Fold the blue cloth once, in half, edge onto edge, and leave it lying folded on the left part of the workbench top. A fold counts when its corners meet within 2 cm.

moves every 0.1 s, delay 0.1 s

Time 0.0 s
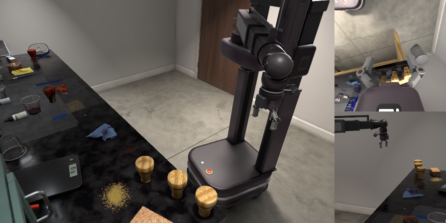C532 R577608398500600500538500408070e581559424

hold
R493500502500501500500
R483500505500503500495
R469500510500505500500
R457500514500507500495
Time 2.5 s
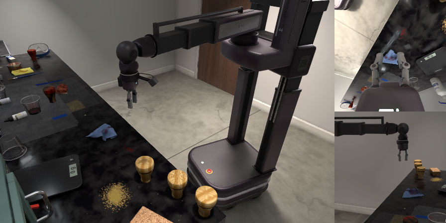C532 R462608434500600500473500404032e483559450

R449500516500508500500
R449500516500509500496
R449500516500509500500
R449500516500508501500
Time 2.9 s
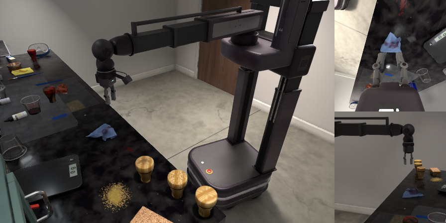C532 R440608440500600500460500408025e463559455

R456500514500507501500
R466500511500506500500
R480500506
hold
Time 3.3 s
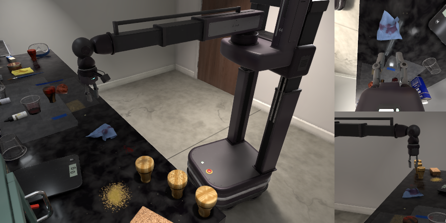C532 R422608446501600499452500412025e445559459

R500500500
hold
R500500500
R500502500
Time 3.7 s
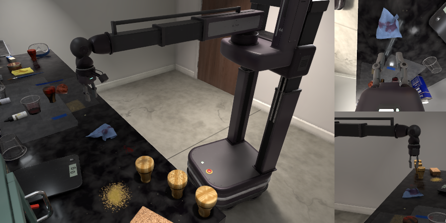C532 R422608446500600500452500412025e443559460

R500507500e500507499
R500514500e500514499
R500521500500501500500e500519499
R500527500e500522499
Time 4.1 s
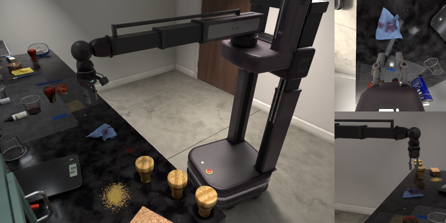C532 R422612446500600500452500412025e443562460

R500530500e500523499
R500528500e500522499
R500528500e500522499
R500528500e500522499
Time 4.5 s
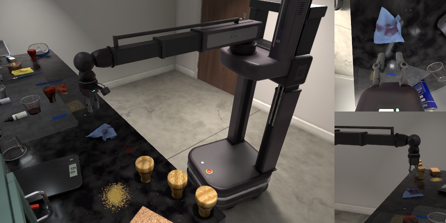C532 R422622446500600500451500413025e443572460

R500529500e500522499
R500528500e500522499
R500528500e500522499
R500527500e500522499
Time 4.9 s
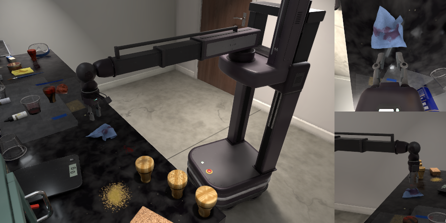C532 R422632446500600500451500413025e443582460

R500523500e500522499
R500515500e500516499
hold
hold
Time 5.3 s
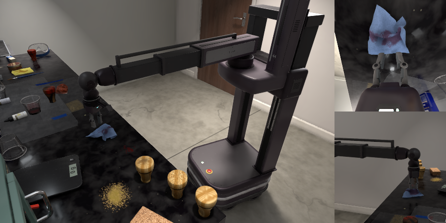C532 R422640446500600500451500413025e443591460

R500499500
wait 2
R501500504
R502500507
R502500506
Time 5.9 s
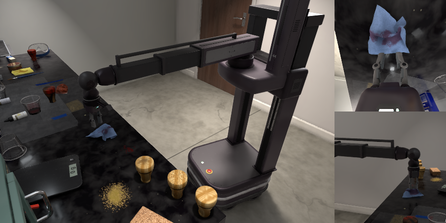C532 R422639446500600500451500413025e443591460

hold
hold
hold
R500503500
R500509500e500510499
